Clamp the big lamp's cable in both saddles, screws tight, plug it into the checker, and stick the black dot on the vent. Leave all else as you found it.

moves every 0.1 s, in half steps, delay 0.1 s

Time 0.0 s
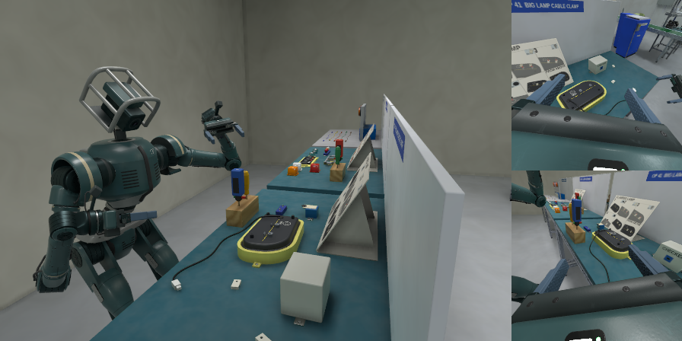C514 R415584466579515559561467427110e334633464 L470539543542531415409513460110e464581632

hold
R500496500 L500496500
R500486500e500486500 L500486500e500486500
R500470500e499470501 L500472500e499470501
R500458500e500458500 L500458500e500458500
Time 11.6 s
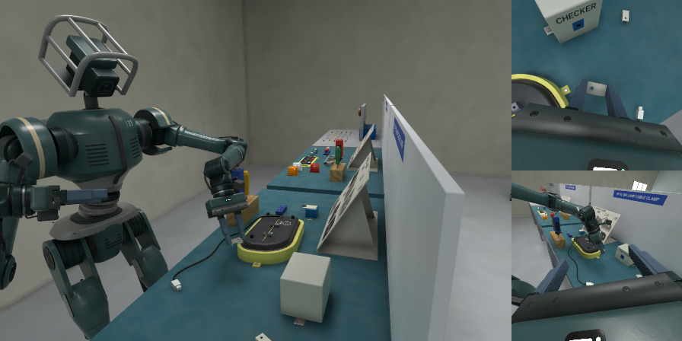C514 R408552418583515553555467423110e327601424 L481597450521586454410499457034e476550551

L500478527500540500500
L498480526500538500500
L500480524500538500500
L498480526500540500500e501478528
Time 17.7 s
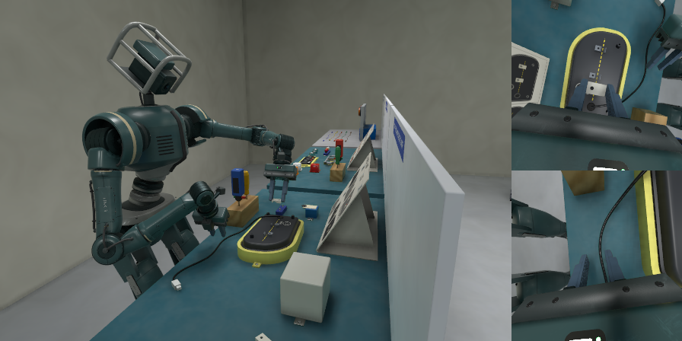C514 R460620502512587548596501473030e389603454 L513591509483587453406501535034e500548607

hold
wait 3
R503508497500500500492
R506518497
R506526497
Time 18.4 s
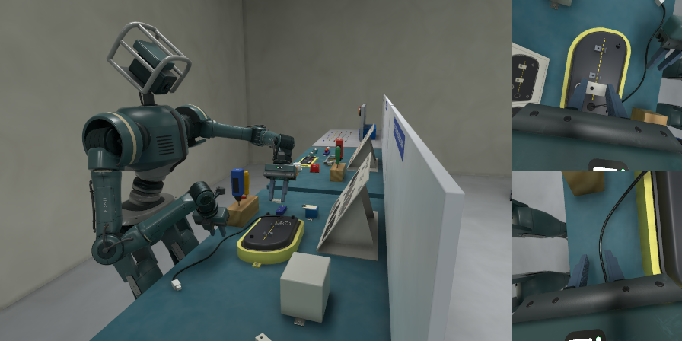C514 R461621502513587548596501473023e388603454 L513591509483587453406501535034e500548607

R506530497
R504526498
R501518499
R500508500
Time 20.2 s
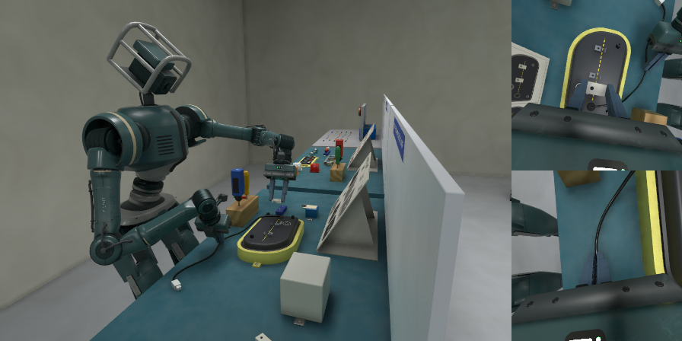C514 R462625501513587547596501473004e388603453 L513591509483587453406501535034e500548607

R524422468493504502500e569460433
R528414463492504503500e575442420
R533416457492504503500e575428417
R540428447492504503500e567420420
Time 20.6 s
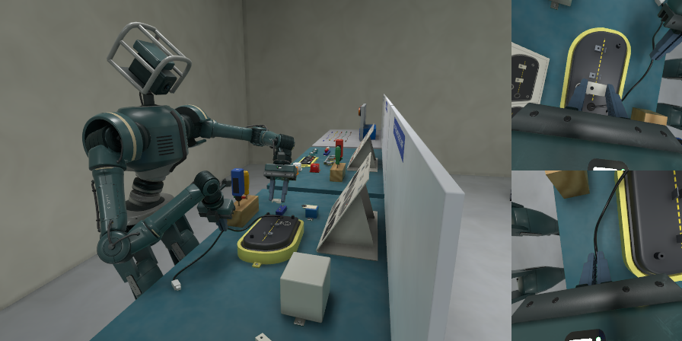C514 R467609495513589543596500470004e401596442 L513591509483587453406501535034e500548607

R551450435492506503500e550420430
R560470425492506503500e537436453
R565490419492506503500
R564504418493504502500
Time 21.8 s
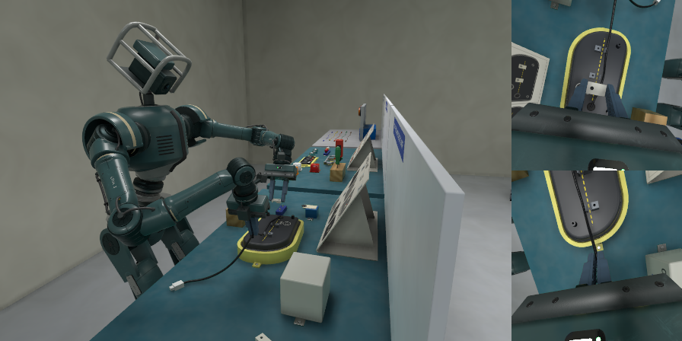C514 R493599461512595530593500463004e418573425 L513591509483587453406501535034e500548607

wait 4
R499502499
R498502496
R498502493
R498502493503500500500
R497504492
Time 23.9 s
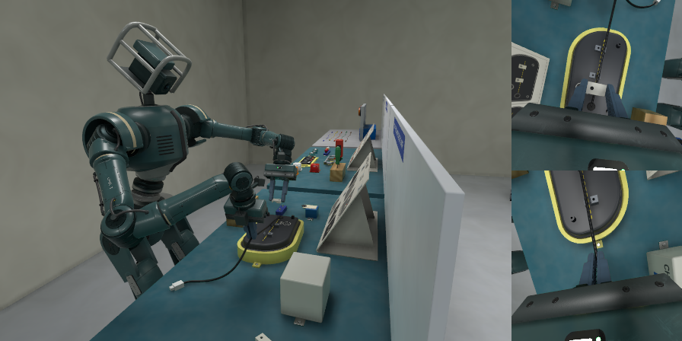C514 R492601458513593533593500463004e415574424 L513591509483587453406501535034e500548607

R500508494503502500500
R500520492507502498500
R498528493510500495500
R498530493510500495500
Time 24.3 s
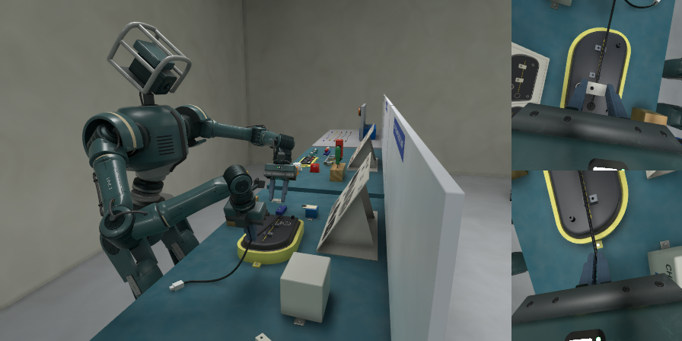C514 R492604458514592537593501463004e413575424 L513591509483586453406501535034e500548607

R498532493513500495500
R498534493513500495500
R497532494511500497500
R497526494508500497500
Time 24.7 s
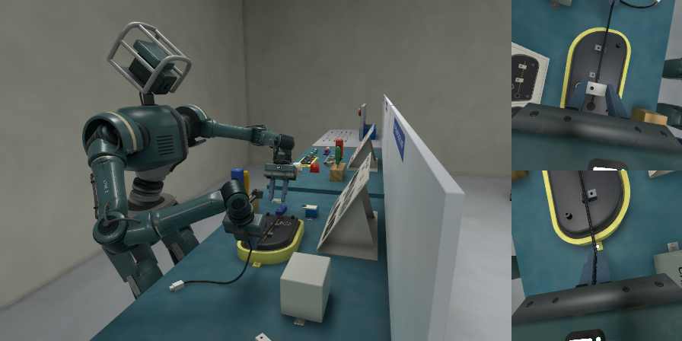C514 R491610457517588544593500463004e409578424 L513591509483586453406501535034e500548607

R500520494506502497500
R500516494504502498500
hold
R498504496500500500500
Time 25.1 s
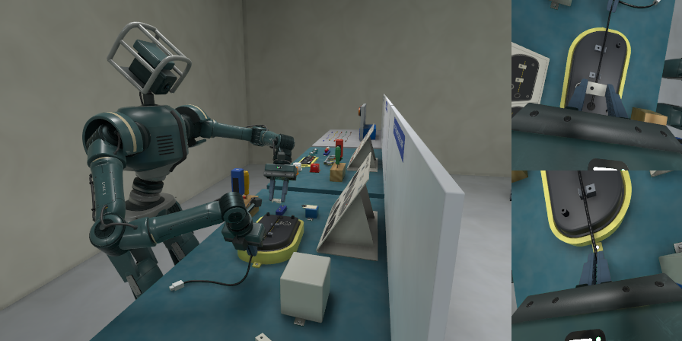C514 R491614457519585549593501462004e407580425 L513591509483586453406501535034e500548607

hold
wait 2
L500512500
L500526500
L500548500
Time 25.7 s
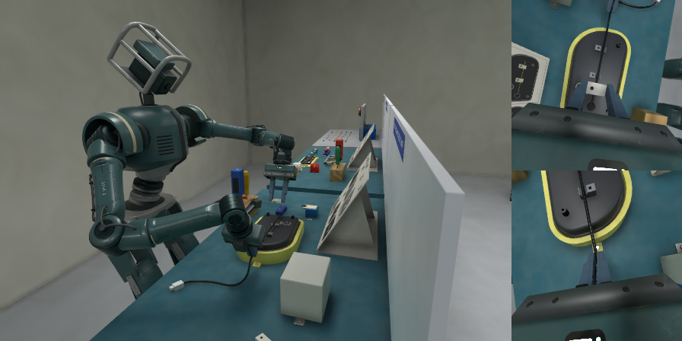C514 R491614457519585549593501463004e407580425 L513592509483586453406501535034e500548607

L499560499
L499554499
L499538499
L500518500
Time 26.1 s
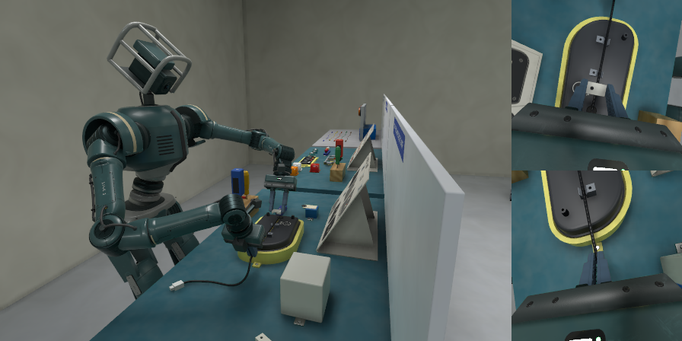C514 R491614457519585549593501463004e407580425 L513603509483586453406500535034e498553606

L500506500
hold
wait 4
L497500494496500502500
L497500489492500503500
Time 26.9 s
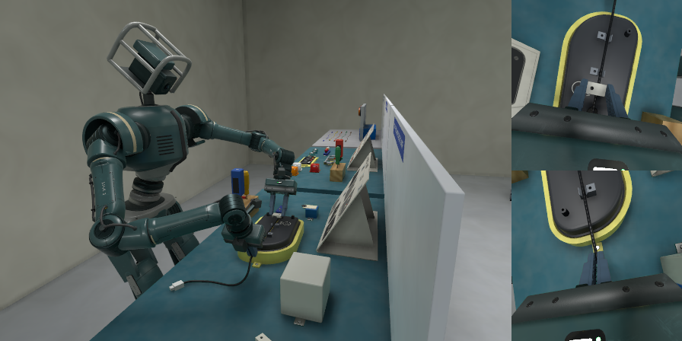C514 R491614457519585549593501463004e407580425 L513605509483587453406501535034e498554606

L495502485486500506500
L492502482482500508500
L489502479481500507500
L490502478481500507500
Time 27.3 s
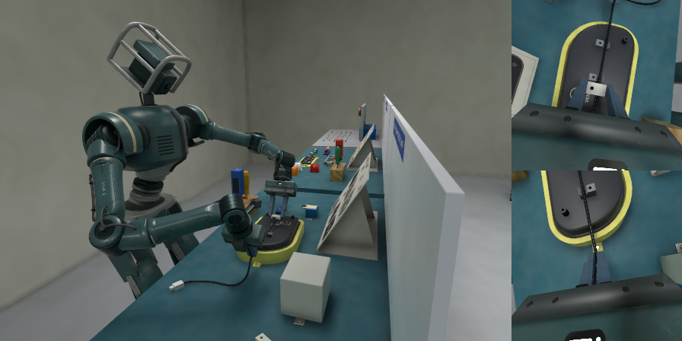C514 R491614457519585549593501463004e407580425 L512606506479581445406500535034e497557607

L493504481483500506500
L495508485486500506500
L495510490
L497512494
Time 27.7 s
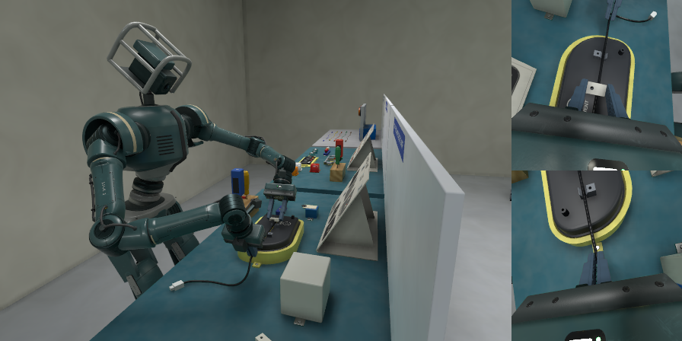C514 R491614457519585549593501463004e407580425 L511606503476573436406500535034e495561607

L498508496504500498500
L498506496508500497500
L498504496514500494500
L500504497518500492500
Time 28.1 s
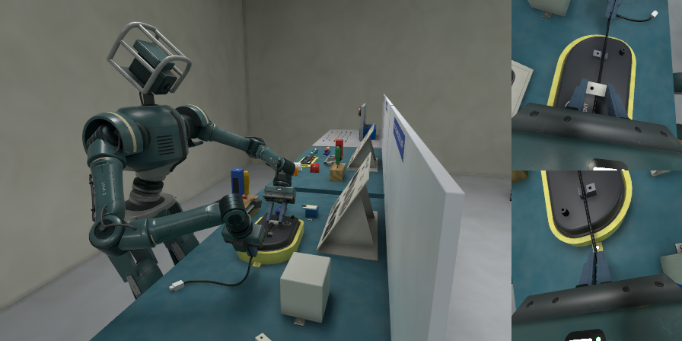C514 R491614457519585549593501463004e407580425 L510608502476574437406500535034e495561606

L500506497521500492500
L500508497521500492500
L500508497517500494500
L500508500514500496500
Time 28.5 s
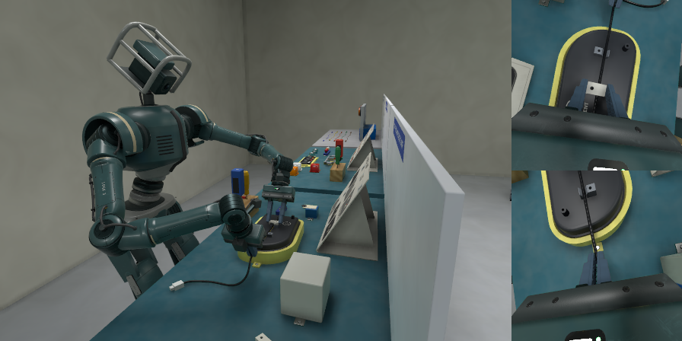C514 R491614457519585549593501463004e407580425 L510609501482584449406501535034e498557600

L500508500
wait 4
L500504503
L500502503
L500504503
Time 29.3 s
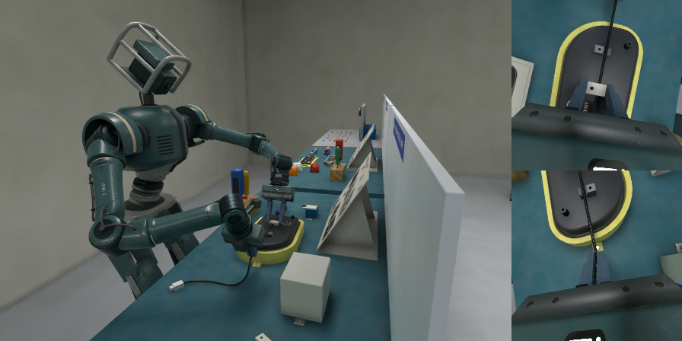C514 R491614457519585550593501463004e407580425 L510609501483586453406501535034e499556599

L500508503
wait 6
L501506501
hold
L503504500
hold
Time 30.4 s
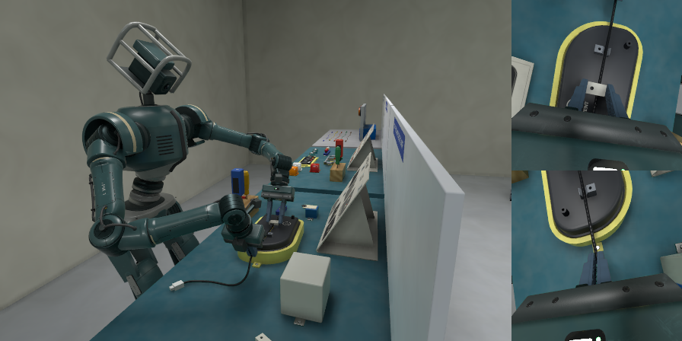C514 R491614457519585549593501463004e407580425 L510609501483586452406501535034e499556599

L501502501
hold
L499502501
L499502499
L497502497
L498502496
L501502496
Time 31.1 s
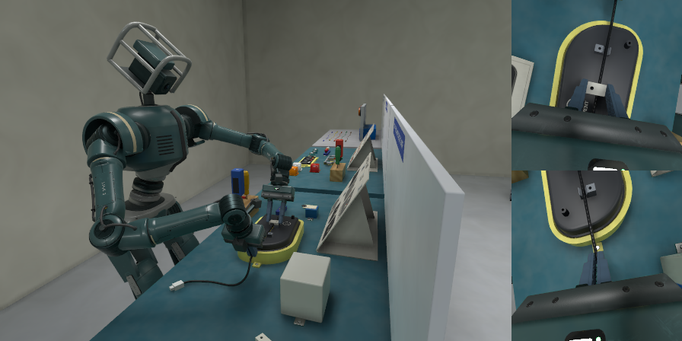C514 R491614457519585549593501463004e407580425 L510609502483586453406500535034e499556599

L501506499
L500508500
hold
hold
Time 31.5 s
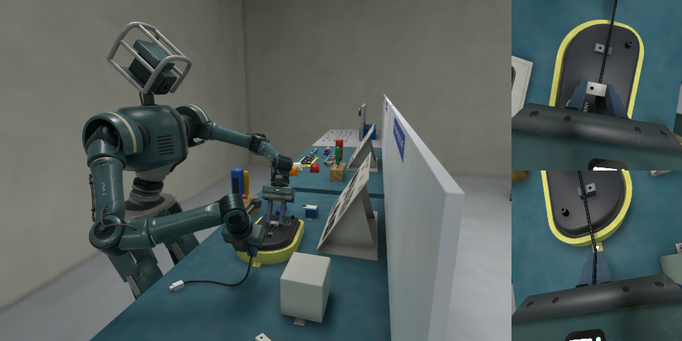C514 R491614457519585549593501463004e407580425 L510610501483586453406500535034e499556599

hold
hold
hold
L500500500500500500511
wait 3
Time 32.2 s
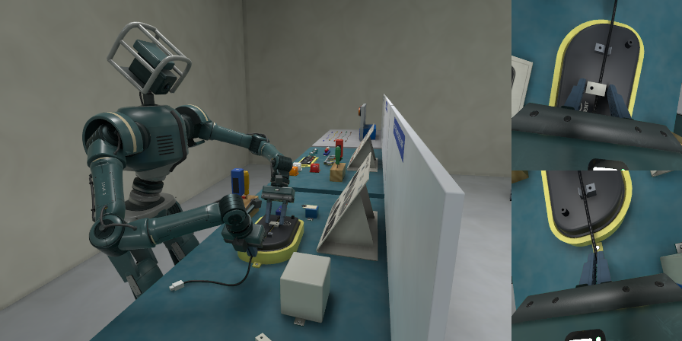C514 R491614457519585549593501463004e407580425 L510610501483586453406500535045e499556599

hold
hold
L499494499
L499482499
L502466507500498500479
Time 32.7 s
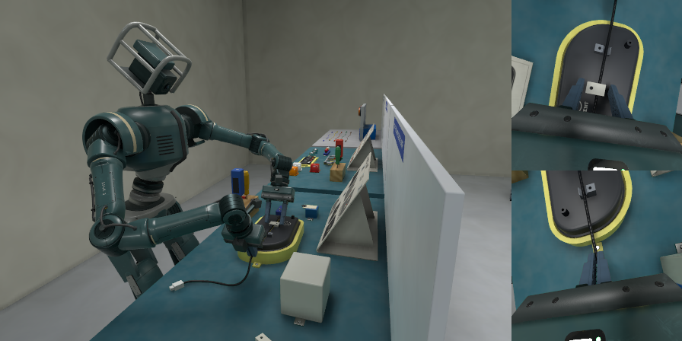C514 R491614457519585549593501463004e407580425 L510609501482586453406500535045e499556599

L505450518500494500500
L507454536500488500500
L510476558500482500500
L514498574500478500500
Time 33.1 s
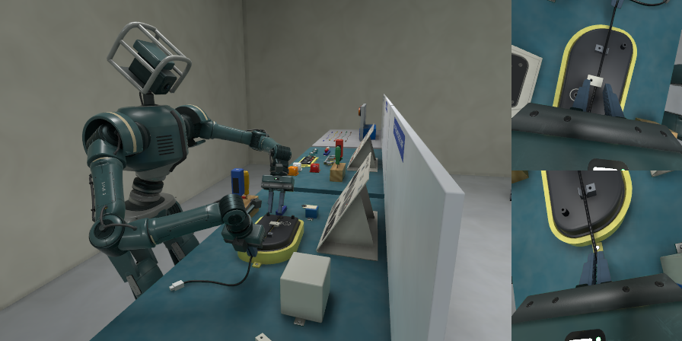C514 R491614457519585550593501463004e407580425 L512600509487586451404500527024e498552608

L512512579500476500500
L514520583500472500500
L514526588500470500500e462488581
L517528594500470500500
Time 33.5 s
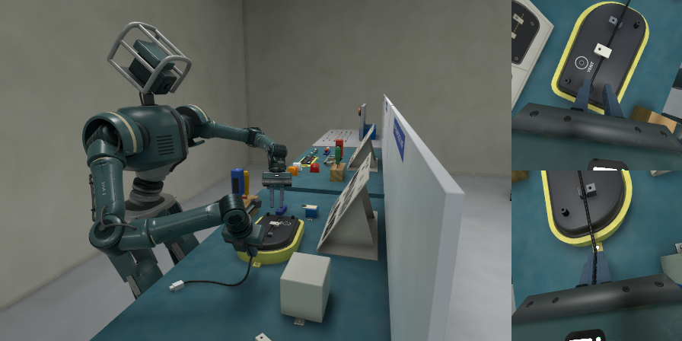C514 R491614457519585550593501463004e407580425 L514603524495586449401501510024e494551620

L518530597501470501500
L516532598501468501500
L516530598500468500500
L516528593500470500500
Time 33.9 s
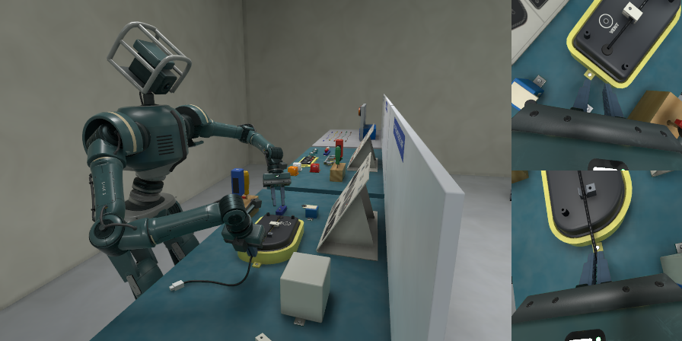C514 R491614457519585550593501463004e407580425 L518609545507586450401500487024e484548637

L515526584500472500500
L512522567500478500500
L507514546500484500500
L504506525
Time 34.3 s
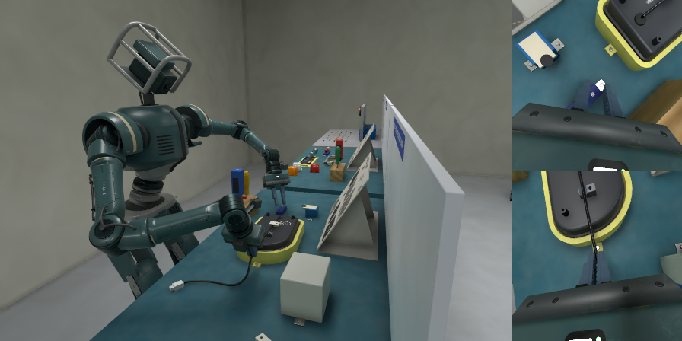C514 R491614457519585549593501463004e407580425 L521614562516586451405500468024e473544648

L502504510
hold
hold
hold
hold
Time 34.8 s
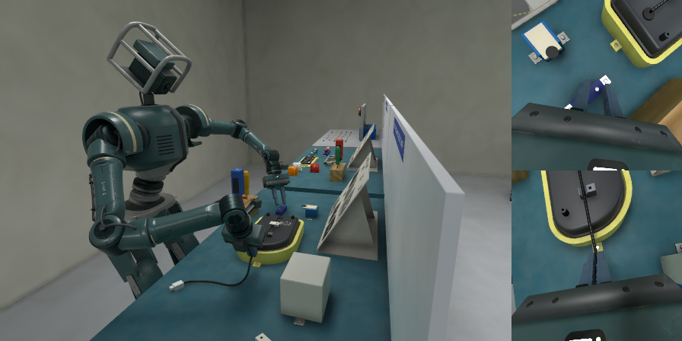C514 R491614457519585549593501463004e407580425 L521615564517586452405500467024e472543649

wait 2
L497504497500498500500
L497512494
L497520494
L498522496
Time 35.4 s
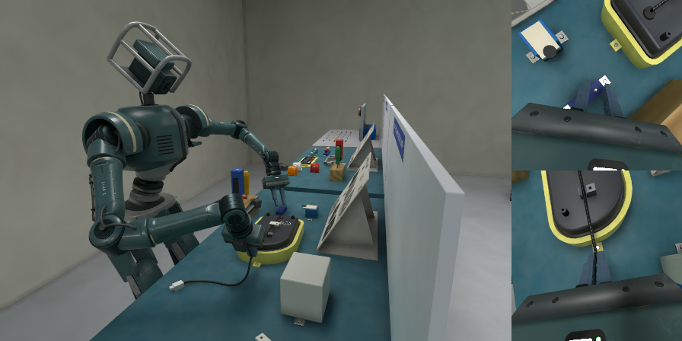C514 R491614457519585549593501463004e407580425 L521617563517586452406500467024e473544648

L499520499
L499514499
L500508500
hold
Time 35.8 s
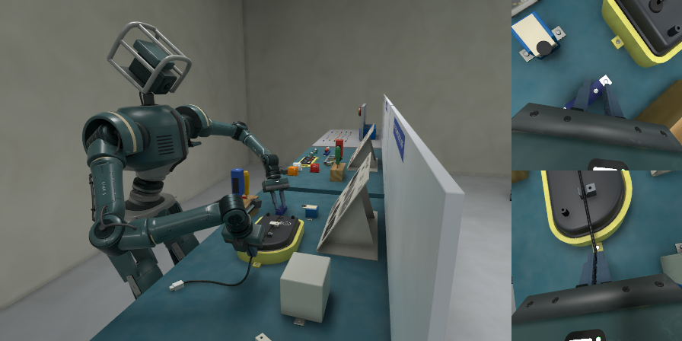C514 R491614457519585549593501463004e407580425 L521620562517586452406500467024e473546647

hold
L499500499501500501484
hold
L500498500
hold
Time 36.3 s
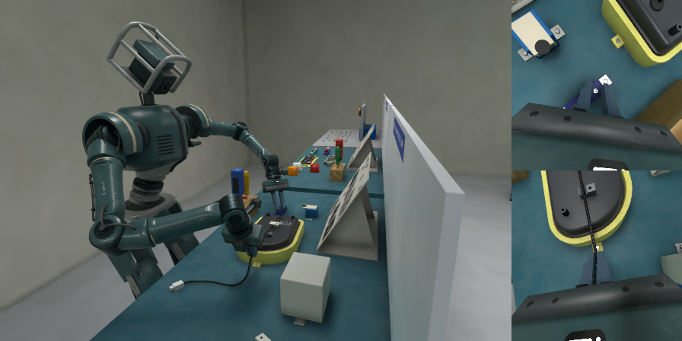C514 R491614457519585549593501463004e407580425 L521621562516586452406500467014e473546647

hold
hold
L500490500
L500478500
L501464499
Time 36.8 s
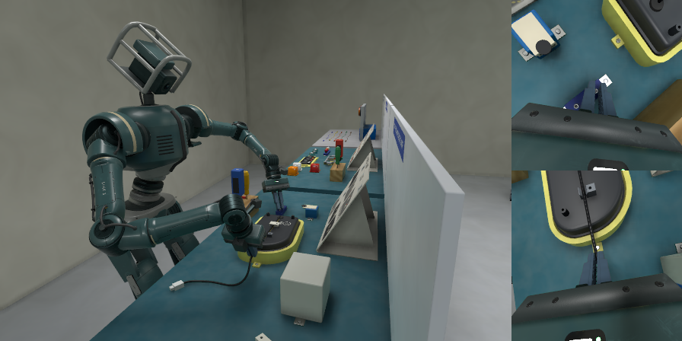C514 R491615457519585549593501463004e407580425 L521620563516586452406500467008e473545647

L501454496500498500500
L505446486500494500500
L510444471500490500500
L519442447500484500500
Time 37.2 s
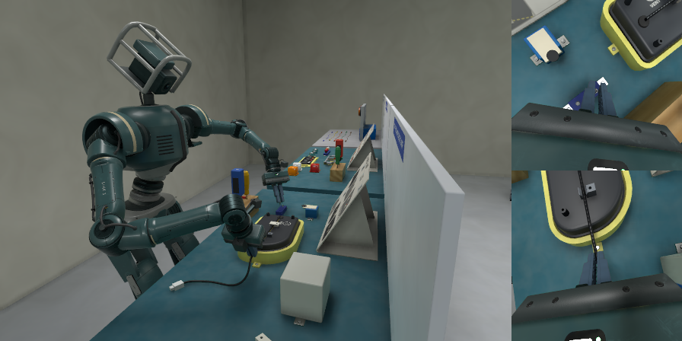C514 R491614457519585549593501463004e407580425 L521609561518586453407500464008e473543648

L526440432500478500500e546502461
L530436422500474500500
L530434419501472499500
L530432416500472500500
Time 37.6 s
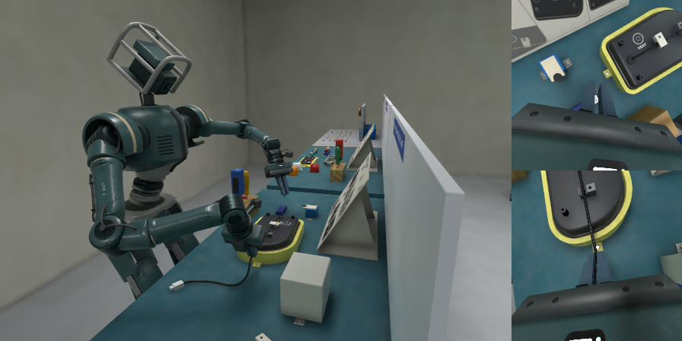C514 R491615457519585549593501463004e407580425 L526598549524586456413499452008e481543641

L528436415500472500500
L516454414500468500500
L494480414500464500500
L468514419499464499500
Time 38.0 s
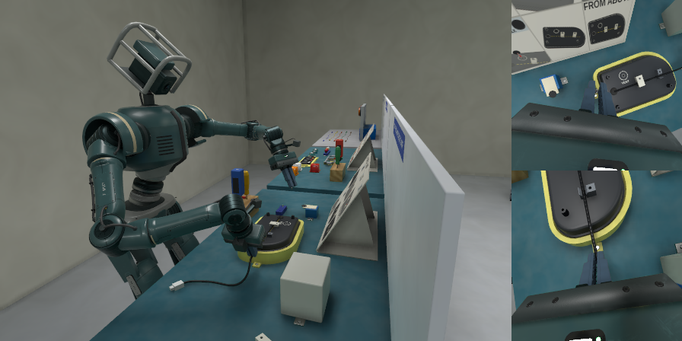C514 R491614457519585549593501463004e407580425 L531585529534587463427499432008e496545619

L448540429500464497500
L437556435500464500500
L436556437500466500500
L442554442500468500500
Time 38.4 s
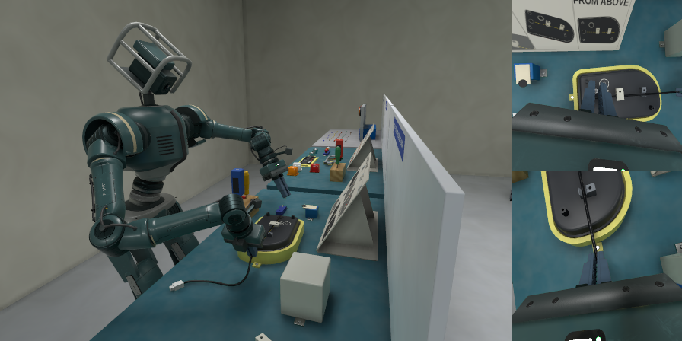C514 R491614457519585549593501463004e407580425 L520593514542586473447499415008e500553601

L446548446500472500500
L460536461500478500500e495522437
L476522476500486500500
L488510489
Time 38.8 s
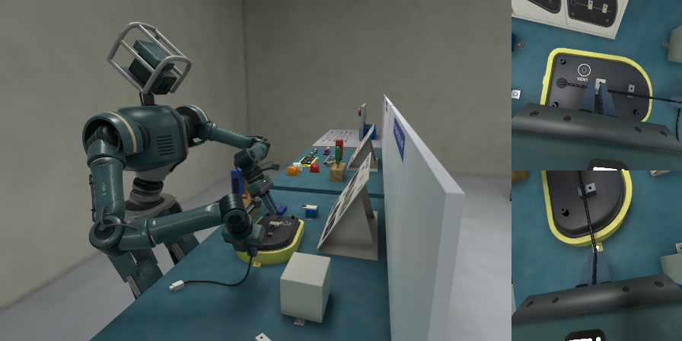C514 R491614457519585550593501463004e407580425 L510602504547586481464500407008e499558587

hold
hold
hold
hold
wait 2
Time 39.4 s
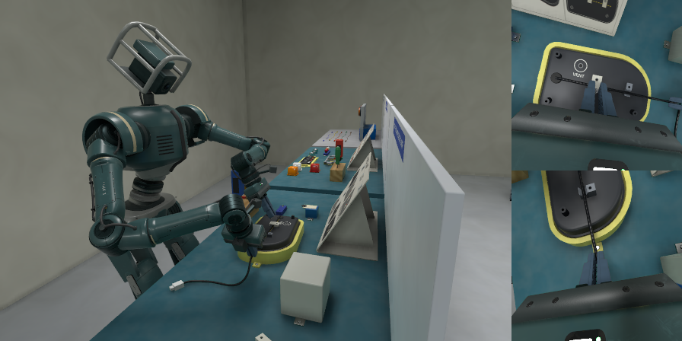C514 R491614457519585549593501463004e407580425 L509603503547586482465499406008e499559586

L508502497
L517506494
L522510490
L525512490
L517512494
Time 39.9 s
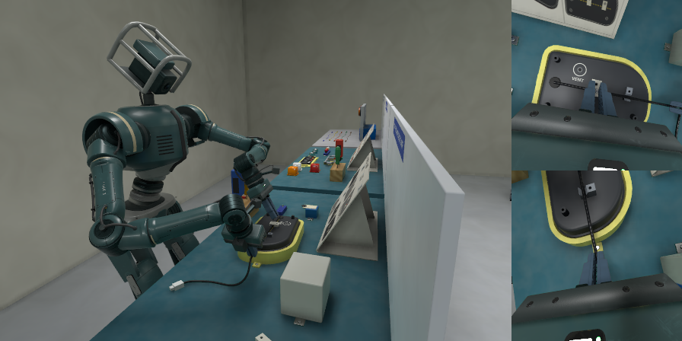C514 R491614457519585549593501463004e407580425 L512604502547586482465500406008e499559586

L508512497
L501512499
L500510497
L499506499
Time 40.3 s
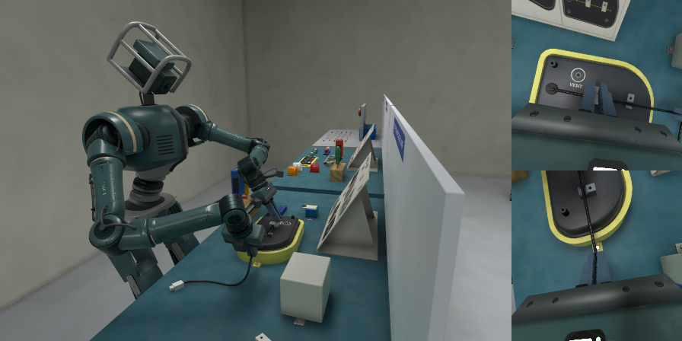C514 R491614457519585549593501463004e407580425 L515607501547586482465499406008e498560586

L500506500
hold
hold
hold
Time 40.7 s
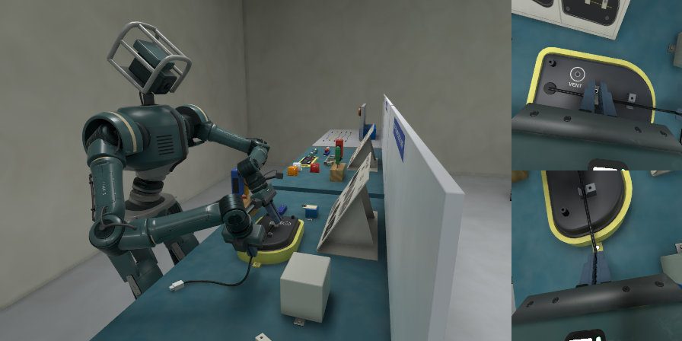C514 R491614457519585549593501463004e407580425 L515608501547586482465499406008e498560585

hold
hold
R500500500500500500500
hold
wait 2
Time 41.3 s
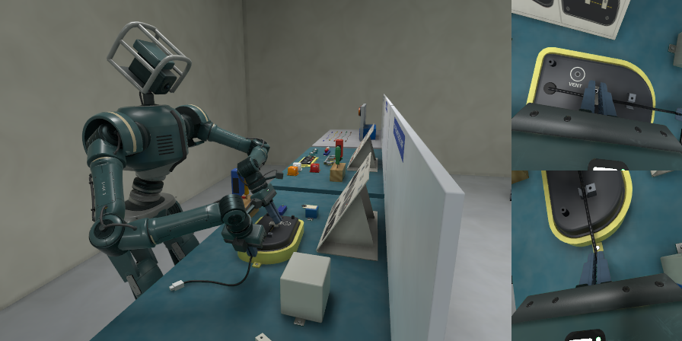C514 R491615458519585550593501462004e407580425 L515608501547586482465499406008e498560586

R500500500
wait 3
R500500500500500500526 L500500500500500500514
hold
L500500500
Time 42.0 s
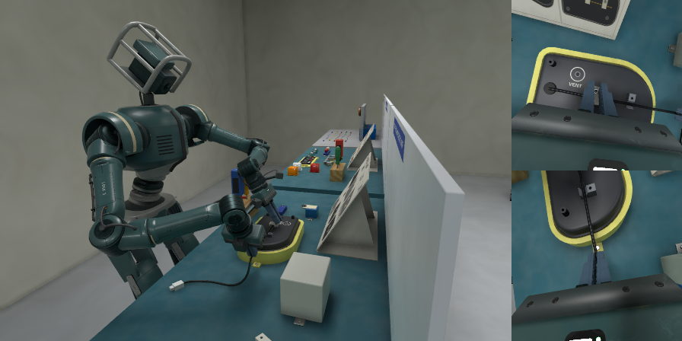C514 R491615458519585550593501463004e407580425 L515608501547586482465499406019e498560586

hold
hold
hold
hold
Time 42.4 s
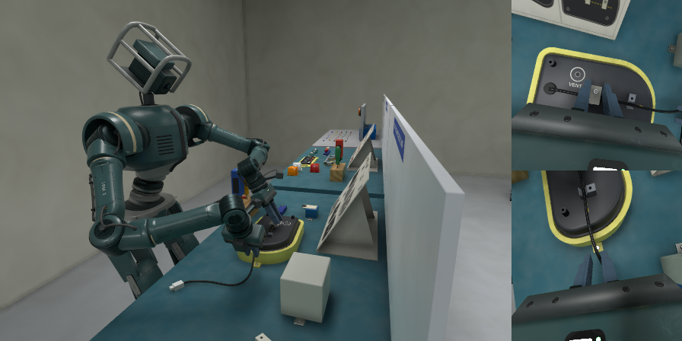C514 R491615458519585550593501462026e407580425 L515608501547586482465499406022e498560586

hold
hold
hold
R500498500 L500498500
R500486497 L500486500
